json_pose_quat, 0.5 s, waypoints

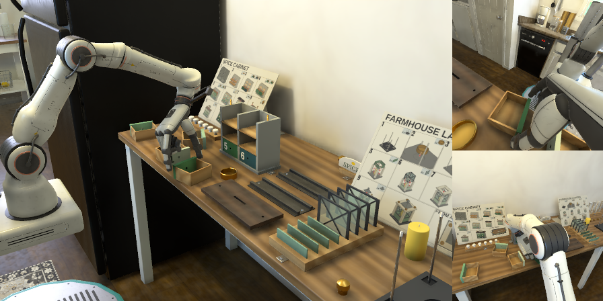R 549 -116 56, 8 -34 -94, -98 -22 -1, 78, tips 21 -1 177, 21 134 178, 9 62 105, -14 57 94, -30 56 84. Base. Camera -77 -1412 694, 48 78 -39, 85 -53 -2
{"arm": {"position": [0.549, -0.116, 0.056], "rotation": [0.109, 0.769, -0.614, 0.141], "gripper": 0.078, "thumb": [0.021, -0.001, 0.177], "index": [0.021, 0.134, 0.178], "middle": [0.009, 0.062, 0.105], "ring": [-0.014, 0.057, 0.094], "little": [-0.030, 0.056, 0.084]}, "base": [0.000, 0.000, 0.000]}

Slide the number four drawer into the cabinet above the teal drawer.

{"arm": {"position": [0.550, -0.116, 0.042], "rotation": [0.107, 0.769, -0.614, 0.140], "thumb": [0.021, -0.002, 0.177], "index": [0.021, 0.135, 0.178]}}
